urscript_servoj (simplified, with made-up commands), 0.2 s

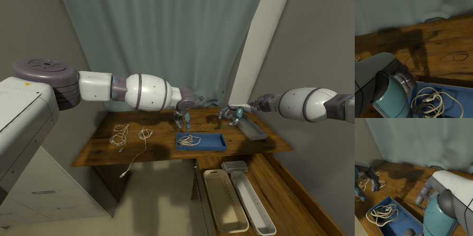R joints 117 51 -127 69 -8 53 143, 786 -305 290, -35 62 -71, 87 49 0, 38, tips 22 18 143, 22 98 145, 9 54 93. L joints 117 20 -111 93 73 -71 114, 758 -48 262, -12 -25 -96, -82 -52 24, 51, tips 21 -22 153, 30 -94 155, 6 -94 154. Torso joints 520. Base. Head 0 36. Camera 174 0 750, 81 0 -58, 0 -100 0
right: servoj([2.0400, 0.8847, -2.2155, 1.2000, -0.1395, 0.9247, 2.4912])
right: rq_move(174)
right: set_thumb([0.022, 0.018, 0.143])
right: set_index([0.022, 0.098, 0.145])
right: set_middle([0.009, 0.054, 0.093])
left: servoj([2.0356, 0.3569, -1.9454, 1.6237, 1.2690, -1.2430, 1.9851])
left: rq_move(146)
left: set_thumb([0.021, -0.022, 0.153])
left: set_index([0.030, -0.094, 0.155])
left: set_middle([0.006, -0.094, 0.154])
set_torso([0.520])
set_base([0.000, 0.000, 0.0000])
set_head([-0.0006, 0.6199])

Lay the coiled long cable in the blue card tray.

right: servoj([2.0392, 0.8835, -2.2156, 1.1989, -0.1396, 0.9249, 2.4913])
right: set_index([0.022, 0.099, 0.145])
right: set_middle([0.009, 0.054, 0.092])
left: servoj([2.0296, 0.3556, -1.9607, 1.6258, 1.2698, -1.2085, 1.8770])
left: rq_move(111)
left: set_thumb([0.021, -0.014, 0.153])
left: set_index([0.030, -0.103, 0.155])
left: set_middle([0.006, -0.102, 0.154])
set_head([-0.0006, 0.6175])
